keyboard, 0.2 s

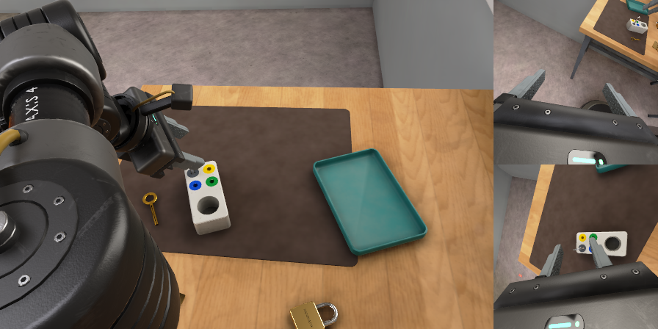R -129 434 405, 35 82 45, 43 28 -86, 50. L -688 362 660, 76 64 9, 14 -2 -99, 110. Camera 547, -7 76 64, 100 9 0

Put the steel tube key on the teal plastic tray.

R> f1
